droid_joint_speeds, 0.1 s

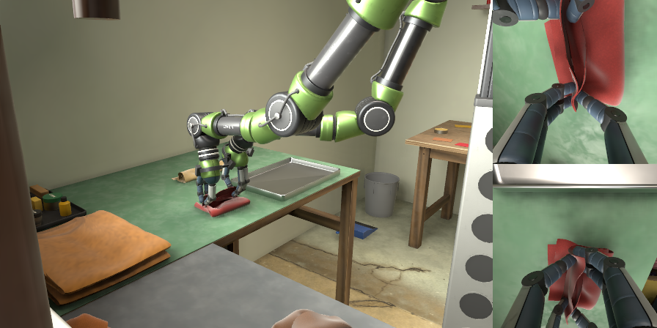R joints -22 13 78 -24 -55 -143, 590 -55 38, 3 0 -100, -99 13 -4, 0, tips 0 -7 146, 12 6 147, -12 7 148. L joints -17 32 52 -6 -102 -18, 630 48 37, 28 -20 -94, -77 54 -34, 0, tips 0 7 147, 12 -6 148, -12 -6 147. Torso joints 668. Base. Camera -74 1053 534, 46 -83 -30, -87 -48 -1

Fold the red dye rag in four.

[0.04, 0.05, -0.03, 0.03, 0.00, -0.05, 0.85, 0.000, -0.066, 0.004, 0.000, 0.058, 0.004, 0.000, 0.065, 0.003, 0.00, 0.03, -0.03, 0.01, 0.03, 0.00, 0.85, 0.000, 0.071, 0.003, 0.000, -0.065, 0.003, 0.000, -0.068, 0.003, 0.000, 0.000, 0.000, 0.00]
